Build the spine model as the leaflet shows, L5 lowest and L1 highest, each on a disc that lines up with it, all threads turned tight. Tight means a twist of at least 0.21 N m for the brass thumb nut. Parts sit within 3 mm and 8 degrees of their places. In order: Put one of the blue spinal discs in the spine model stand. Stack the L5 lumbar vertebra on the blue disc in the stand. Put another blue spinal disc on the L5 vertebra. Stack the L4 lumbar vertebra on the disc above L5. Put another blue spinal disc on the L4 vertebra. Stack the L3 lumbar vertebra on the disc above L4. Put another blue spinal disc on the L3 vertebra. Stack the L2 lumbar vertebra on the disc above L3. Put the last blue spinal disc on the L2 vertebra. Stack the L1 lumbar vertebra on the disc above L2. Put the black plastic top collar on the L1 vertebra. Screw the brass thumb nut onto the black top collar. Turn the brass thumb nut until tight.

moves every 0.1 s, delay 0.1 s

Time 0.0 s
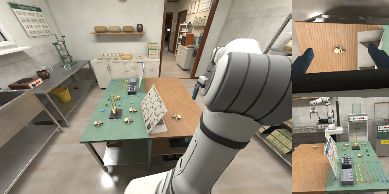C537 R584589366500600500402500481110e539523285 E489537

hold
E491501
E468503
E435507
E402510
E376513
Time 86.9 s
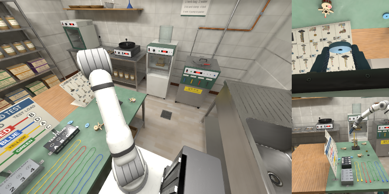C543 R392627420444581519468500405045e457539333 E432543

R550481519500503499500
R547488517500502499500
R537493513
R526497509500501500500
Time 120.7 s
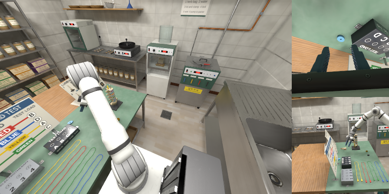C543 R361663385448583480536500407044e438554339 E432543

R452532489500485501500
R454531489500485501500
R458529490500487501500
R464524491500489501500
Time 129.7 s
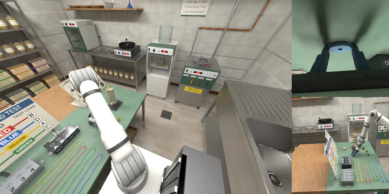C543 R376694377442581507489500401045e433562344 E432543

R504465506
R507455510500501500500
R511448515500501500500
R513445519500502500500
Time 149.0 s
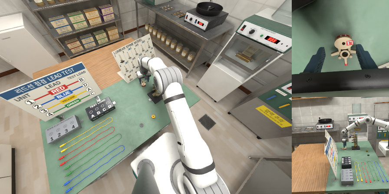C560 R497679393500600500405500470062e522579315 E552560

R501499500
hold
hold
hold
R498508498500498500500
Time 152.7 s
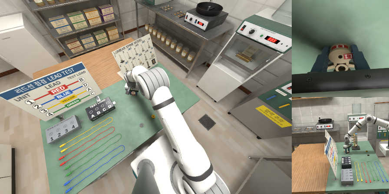C560 R473691367500600499401501517043e507572305 E552560

R500500500
R500500500501500500515
hold
hold
hold
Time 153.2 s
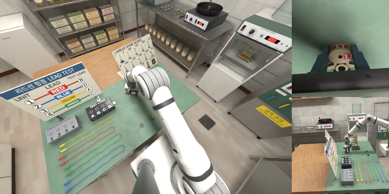C560 R473691367500600500401500517049e507572305 E552560

hold
hold
R500498500
R501488500
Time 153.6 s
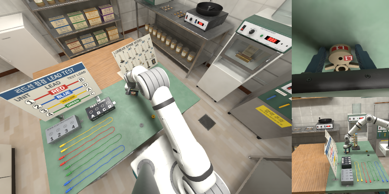C560 R473691367500600500401500517058e507572305 E552560

R501477500502501500500
R501470498510503499500
R501470495517505496503
R500476494521503495500
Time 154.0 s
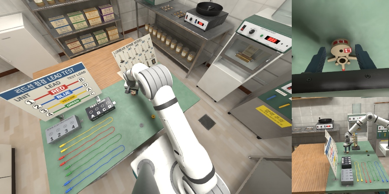C560 R473683367501600506402500519058e507565301 E552560

R499486495523500495500
R498494496522498496500
R497498495519496496500
R497500496517496497500
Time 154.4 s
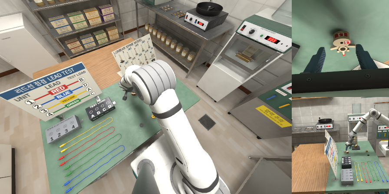C560 R473676365508592537402500521061e505554291 E552560

R498504498514498497500
R499507500511499498500
R500505501507500499500
R500502501
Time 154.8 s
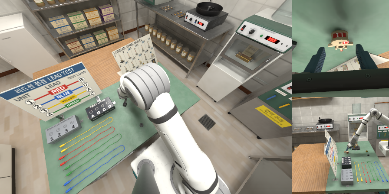C560 R472677364510582556401500517061e500554288 E552560

hold
hold
R501507504497500501500
R502514508494500501500
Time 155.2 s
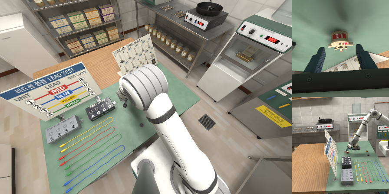C560 R472678364510581558401500517061e500555288 E552560

R503520511494500501500
R503522510495500501500
R502518507
R501512505499500500460
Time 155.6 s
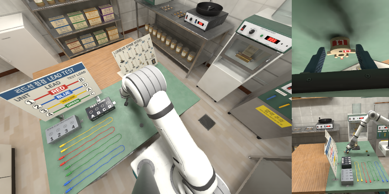C560 R473686368509585551402500517061e500561294 E552560

R500506502500500500460
R500501501500500500460
R500499500500500500460
R500499500500500500490
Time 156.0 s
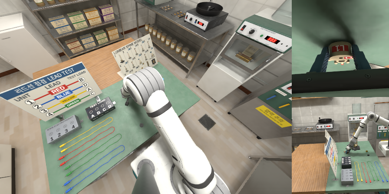C560 R473689369509586551402500517044e500564296 E552560

R500500500500500500490
R500498500500500500490
R500491501
R501482502500498500500
R502471505500494500500
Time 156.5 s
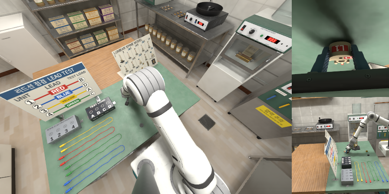C560 R473688369509586551402500517043e500563295 E552560

R504461508501491500500
R505451512501488500500
R506444512501487500500
R507441512501486500500
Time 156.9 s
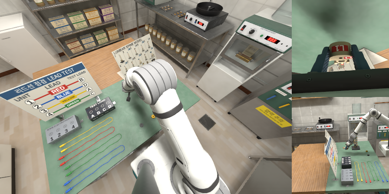C560 R475669373501585552400500502043e510549289 E552560

R509441511501485500500
R512442509502484500500
R515443506502484500500
R519447502502483500500
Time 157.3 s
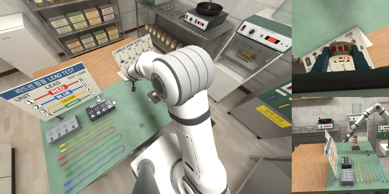C560 R479647377491584553401500483043e518539283 E552560

R522452500502483500500
R526459497501483500500
R531465493501482500500
R536471489501480500500
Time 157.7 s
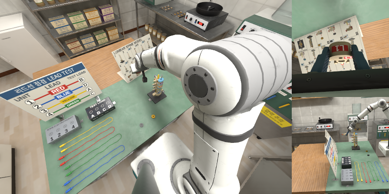C560 R488627377478583551408500460043e530529274 E552560

R541475486501479500500
R544481483501478501500
R546486482501478501500
R545491483501479501500
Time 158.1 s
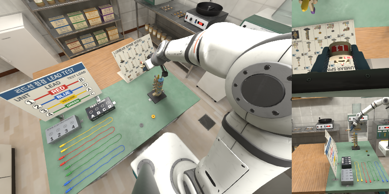C560 R505616371462582543424500435043e542523266 E552560

R541496484500480500500
R532500487500484500500
R523503491500489500500
R513503494500494500500
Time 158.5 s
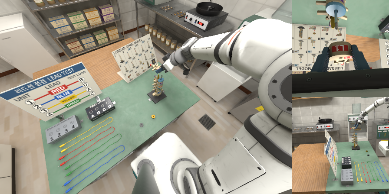C560 R523613364450581531447500415043e551522264 E552560

R506502497500497499500
hold
hold
hold
